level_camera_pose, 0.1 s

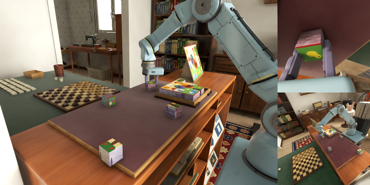R 47 265 847, 0 100 -1, -100 0 -4, 39. Base. Camera 309, 0 34 94, 100 0 0
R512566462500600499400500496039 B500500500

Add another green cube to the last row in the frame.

R512565462500600499400500496029
